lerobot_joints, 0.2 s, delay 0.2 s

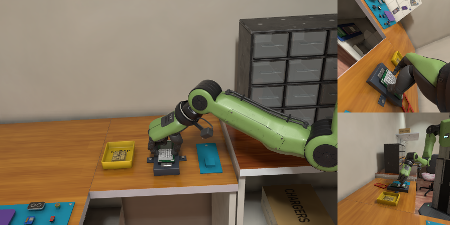R joints 17 -1 93 -67 -34, 599 -169 44, 18 -33 -93, 89 45 2, 18, tips 15 23 124, 15 69 125, 7 43 69, -10 41 62. Torso joints 710. Base. Camera 208 530 560, 42 -79 -44, -89 -44 -6
{"j1.pos": 17.5, "j2.pos": -0.7, "j3.pos": 93.0, "j4.pos": -67.4, "j5.pos": -34.2, "grip.pos": 19, "thumb_x.pos": 15.3, "thumb_y.pos": 22.7, "thumb_z.pos": 124.1, "index_x.pos": 15.4, "index_y.pos": 69.1, "index_z.pos": 125.3, "middle_x.pos": 6.5, "middle_y.pos": 43.3, "middle_z.pos": 69.4, "ring_x.pos": -9.9, "ring_y.pos": 41.3, "ring_z.pos": 61.7, "t1.pos": 709.7, "forward.pos": 0.0, "left.pos": 0.0, "turn_left.pos": 0.0}

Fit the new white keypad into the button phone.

{"j1.pos": 16.9, "j2.pos": -0.6, "j3.pos": 93.5, "j4.pos": -67.3, "j5.pos": -34.2, "grip.pos": 4, "thumb_x.pos": 15.6, "thumb_y.pos": 26.5, "thumb_z.pos": 123.8, "index_x.pos": 15.9, "index_y.pos": 64.6, "index_z.pos": 124.5, "middle_x.pos": 6.5, "middle_y.pos": 43.3, "middle_z.pos": 69.3, "ring_x.pos": -9.9, "ring_y.pos": 41.3, "ring_z.pos": 61.6, "t1.pos": 709.6, "forward.pos": -0.1, "left.pos": 0.0, "turn_left.pos": 0.0}
